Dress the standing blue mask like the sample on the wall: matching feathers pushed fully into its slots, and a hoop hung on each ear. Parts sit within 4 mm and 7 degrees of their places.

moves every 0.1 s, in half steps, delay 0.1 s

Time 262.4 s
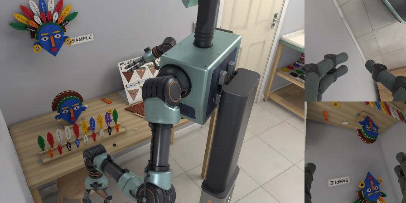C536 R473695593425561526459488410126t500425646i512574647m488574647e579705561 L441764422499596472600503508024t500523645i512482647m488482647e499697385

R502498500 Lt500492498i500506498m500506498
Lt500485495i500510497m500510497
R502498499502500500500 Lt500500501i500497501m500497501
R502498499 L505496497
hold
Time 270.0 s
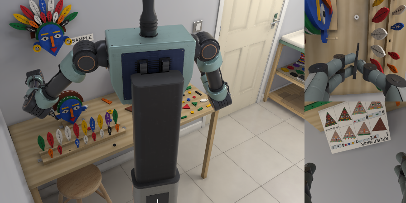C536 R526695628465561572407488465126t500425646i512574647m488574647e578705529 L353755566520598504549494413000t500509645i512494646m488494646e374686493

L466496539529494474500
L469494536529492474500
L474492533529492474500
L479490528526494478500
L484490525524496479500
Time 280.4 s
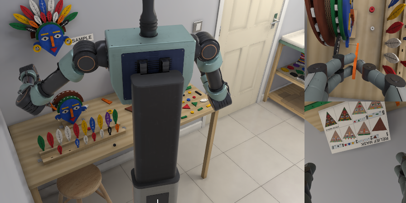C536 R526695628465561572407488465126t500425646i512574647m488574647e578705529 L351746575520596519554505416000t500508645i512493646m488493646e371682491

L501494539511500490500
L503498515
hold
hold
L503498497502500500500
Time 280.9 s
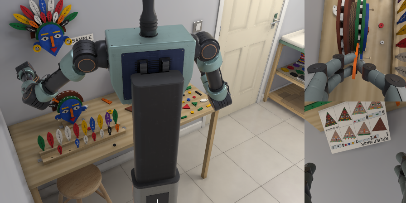C536 R526695628465561572407488465126t500425646i512574647m488574647e578705529 L350744585528592527555508417000t500508645i512493646m488493646e373684500

hold
hold
L502502499
L504504499
L506504499
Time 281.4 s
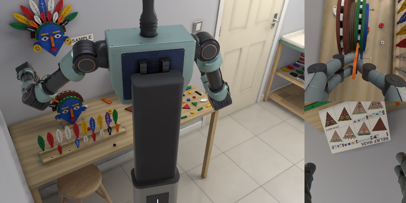C536 R526695628465561572407488465126t500425646i512574647m488574647e578705529 L350745585528592528555508417000t500508645i512493646m488493646e373684499

L506504499
hold
L504502499
L506504501
L508504502
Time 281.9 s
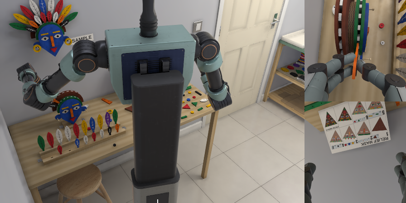C536 R526695628465561572407488465126t500425646i512574647m488574647e578705529 L351746585528592528555508417000t500508645i512493646m488493646e374685500

hold
hold
hold
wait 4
L510506500
L517516506
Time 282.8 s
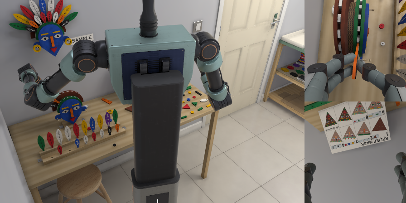C536 R526695628465561572407488465126t500425646i512574647m488574647e578705529 L352747586528592528555508417000t500508645i512493646m488493646e374685500

L519518507
L515514506
L508506502
hold
hold
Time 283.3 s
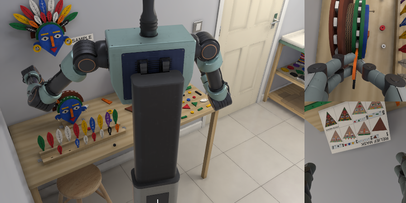C536 R526695628465561572407488465126t500425646i512574647m488574647e578705529 L355750587528592528555509417000t500508645i512493646m488493646e377687502

L504500499
Lt500486493i500512494m500512494
Lt500495498i500504498m500504498
L502498499t500501500i500499500m500499500
Lt500502500i500498500m500498500
L500498498t500503500i500497500m500497500
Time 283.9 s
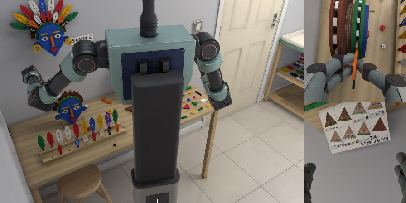C536 R526695628465561572407488465126t500425646i512574647m488574647e578705529 L355750587528592528555508417002t500510645i512491646m488491646e377687502

Lt500504500i500496500m500496500
L499492496t500510500i500490500m500491500
L490478489500500502500t500508500i500492500
L480464481497500503500
L486458474491500510500
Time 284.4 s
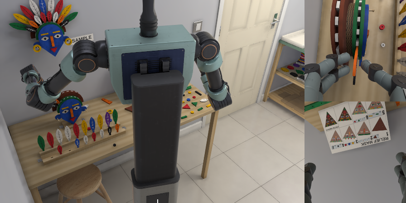C536 R526695628465561572407488465126t500425646i512574647m488574647e578705529 L352747585527593527555508417020t500519645i512482646m488482646e374685500

L503462470484500517500
L529478466479502520500
L549496458476502523500
L571516451477502525500
L583530446480500524500
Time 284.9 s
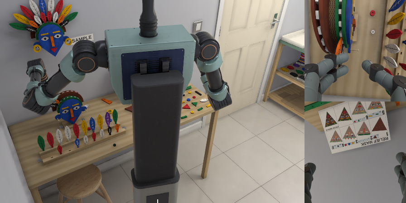C536 R526695628465561572407488465126t500425646i512574647m488574647e578705529 L360744576509599509553503415021t500519645i512481646m488481646e376688493

L588542443481500520500
L588546443484500517500
L585550447486500515500
L583554448488500514500
L580556449489500512500
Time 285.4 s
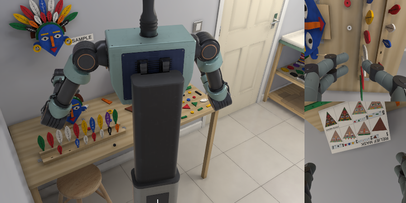C536 R526695628465561572407488465126t500425646i512574647m488574647e578705529 L382757561493600496553500415021t500519645i512481646m488481646e397702485

L578560449490500514500
L573564452490500514500
L568568457492500515500
L554578466493500513500
L539586474493502511500
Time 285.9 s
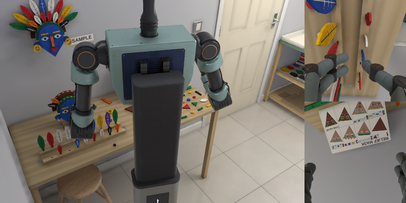C536 R526695627465561572407488465126t500425646i512574647m488574647e578705529 L400775549481597487553500415021t500520645i512481646m488481646e426710479

L520574486
L507554496
L500528498
hold
hold
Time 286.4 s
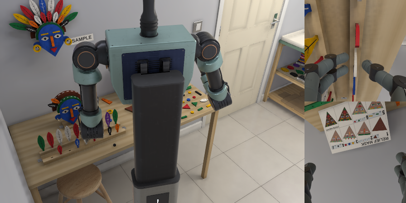C536 R526695628465561572407488465126t500425646i512574647m488574647e578705529 L403787548478597486553499415021t500520645i512481646m488481646e432711481

hold
hold
hold
L498500500
L496500501
hold
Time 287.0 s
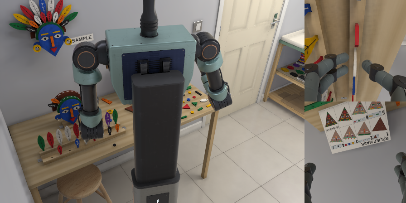C536 R526695628465561572407488465126t500425646i512574647m488574647e578705529 L403787548478597486553500415021t500520645i512481646m488481646e431711481

hold
hold
L501500496t500496500i500504500m500504500
L503502497
Li500504500m500504500
L500500498t500496500i500504500m500504500
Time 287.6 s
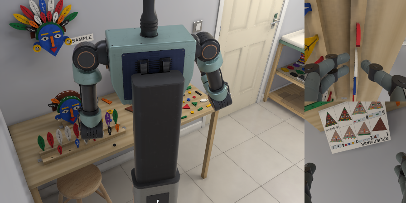C536 R526695628465561572407488465126t500425646i512574647m488574647e578705529 L403788548478597486553500415015t500516645i512484646m488484646e432711481

Li500504500m500504500
Lt500496500i500504500m500504500
Lt500496500i500505500m500504500
L499496498i500505500m500504500
L500478498t500496500i500505500m500505500
